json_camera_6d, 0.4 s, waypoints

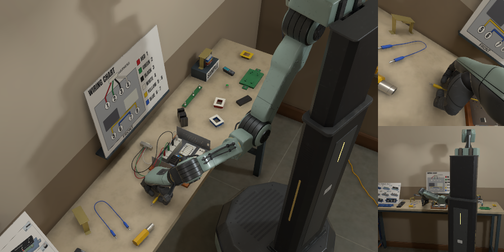R -115 258 1765, -4 71 70, -78 -46 43, 9, tips 22 37 128, 24 76 130, 8 53 90, -13 48 80. Base. Camera 1472, 0 -69 -73
{"arm": {"position": [-0.115, 0.258, 1.765], "rotation": [-0.626, 0.528, -0.573, -0.779, -0.459, 0.427], "gripper": 0.009, "thumb": [0.022, 0.037, 0.128], "index": [0.024, 0.076, 0.130], "middle": [0.008, 0.053, 0.090], "ring": [-0.013, 0.048, 0.080]}, "base": [0.000, 0.000, 0.000]}

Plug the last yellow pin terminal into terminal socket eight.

{"arm": {"position": [-0.115, 0.258, 1.765], "rotation": [-0.626, 0.528, -0.573, -0.779, -0.459, 0.427], "gripper": 0.000, "thumb": [0.022, 0.042, 0.128], "index": [0.024, 0.069, 0.130], "middle": [0.007, 0.053, 0.089], "ring": [-0.013, 0.048, 0.080]}, "base": [0.000, 0.000, -0.001]}
